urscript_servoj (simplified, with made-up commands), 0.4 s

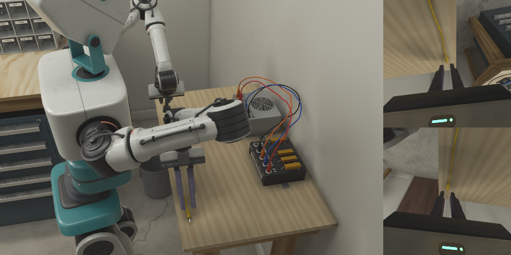R joints 112 23 -126 133 -77 94 21, 251 -261 47, -12 -63 -77, 98 -18 0, 20. L joints 113 24 -127 127 -92 96 -4, 347 267 47, 12 63 -77, -98 18 0, 20. Torso joints 388. Base. Camera 20 -934 954, 26 71 -65, 94 -35 -1
right: servoj([1.9534, 0.3931, -2.1985, 2.3206, -1.3409, 1.6354, 0.3594])
right: rq_move(215)
left: servoj([1.9655, 0.4231, -2.2225, 2.2202, -1.6054, 1.6731, -0.0669])
left: rq_move(215)
set_torso([0.388])
set_base([0.000, 0.000, 0.0000])

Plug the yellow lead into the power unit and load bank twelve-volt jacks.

right: servoj([1.8876, 0.3693, -2.2413, 2.2932, -1.4099, 1.6041, 0.3820])
right: rq_move(207)
left: servoj([1.8997, 0.3973, -2.2562, 2.1911, -1.6627, 1.6463, -0.0370])
left: rq_move(206)
set_base([0.000, 0.000, 0.0001])
